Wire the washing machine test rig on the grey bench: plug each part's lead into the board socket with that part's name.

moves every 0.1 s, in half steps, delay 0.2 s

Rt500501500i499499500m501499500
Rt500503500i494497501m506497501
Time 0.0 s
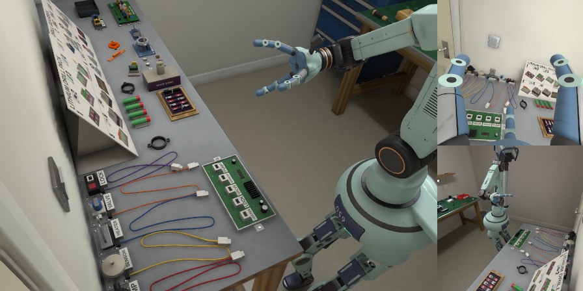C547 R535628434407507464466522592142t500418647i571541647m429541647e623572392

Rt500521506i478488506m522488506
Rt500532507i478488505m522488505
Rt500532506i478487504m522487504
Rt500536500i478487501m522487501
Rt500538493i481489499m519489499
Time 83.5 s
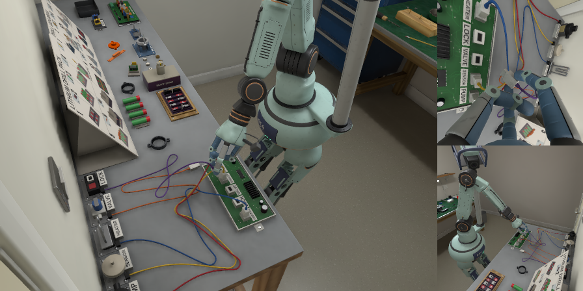C547 R509697410459579454413451492026t500528602i517506649m485506648e554577488

R556514464512502532500
R549524468515504532500
R541534471518506532500
R530544479519508528500
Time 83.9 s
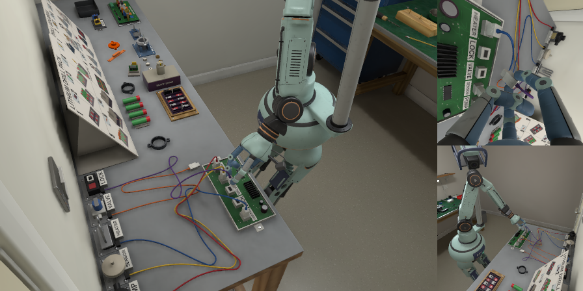C547 R521699403440570462428432488026t500529602i517506649m485506648e558581474

R519548486520508525500
R509540492516506521500
R503528497510504515500
R499514501505502509500
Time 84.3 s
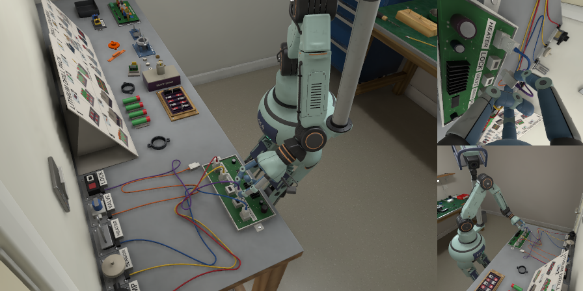C547 R525708400425561475441421481026t500528602i517506649m485506648e564592455

hold
R500500500
hold
R500502500
R499504499499500499500
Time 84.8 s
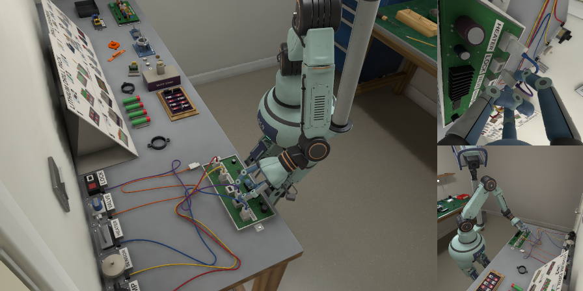C547 R525710400423559477444419480026t500529602i517506649m485506648e564594452

R499506499
R499508499
R500510500
R500510500
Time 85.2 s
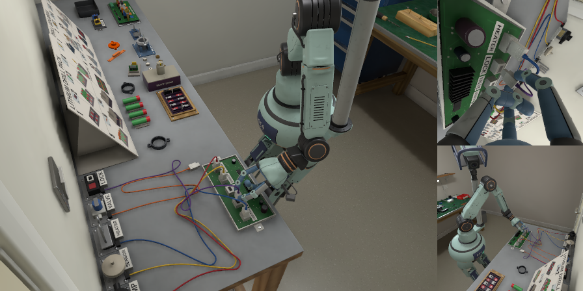C547 R525711400423559477444420480026t500529602i517506649m485506648e564595451

R500508500
R500508500
R500508500
hold
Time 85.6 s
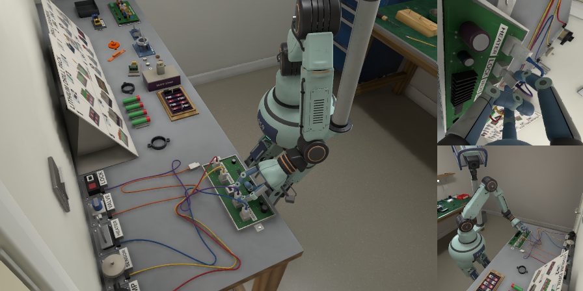C547 R525713400423559477444420480026t500529602i517507649m485506648e564596450

hold
hold
R500508500
R500510500
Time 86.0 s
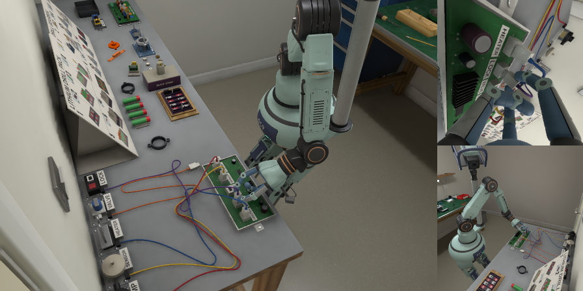C547 R525714400423559476444419481027t500529602i517508649m484507649e564596450

R500512500
R500512500
R500512500
R500510500
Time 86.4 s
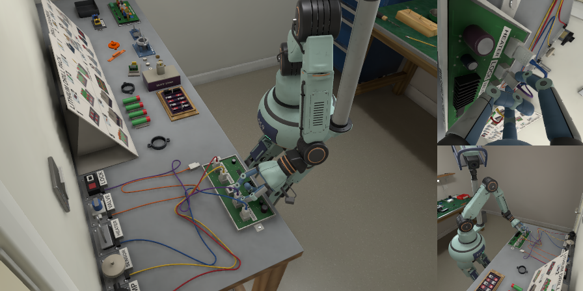C547 R525715400423559476444419480027t500528602i517508649m484508649e564598449

R500510500
hold
hold
hold
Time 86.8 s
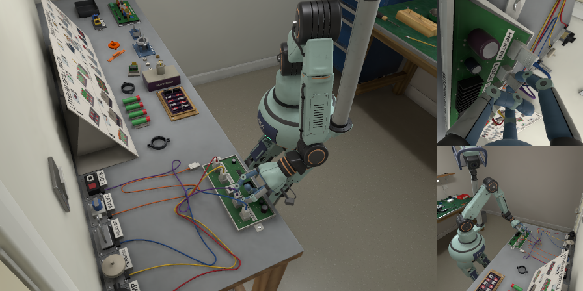C547 R525716400423559476444419481028t500529602i517509649m484509649e564598448

Ri506504500m494504500
Ri511506500m489506500
hold
Ri508504500m492504500
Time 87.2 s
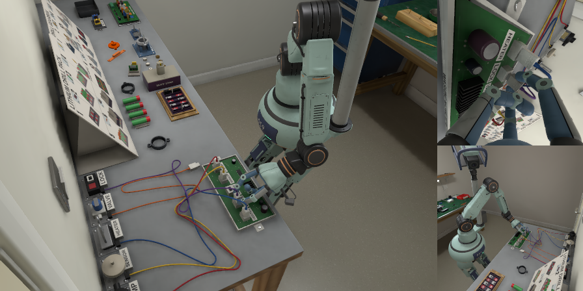C547 R525717400423559476444419481031t500529602i518511649m482511649e564598448

Ri500500499m500500499
Ri496497498m503498499
Ri492495498m504498499
Ri496498499
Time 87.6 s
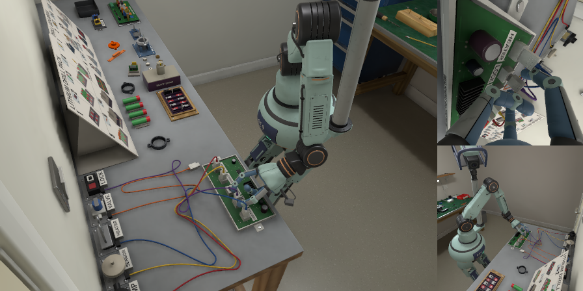C547 R525717400423559477444420480042t500529602i526515648m475515649e564598448

Ri499500500m501499499
Ri502502500m500500499
hold
hold
R497496500502500493500
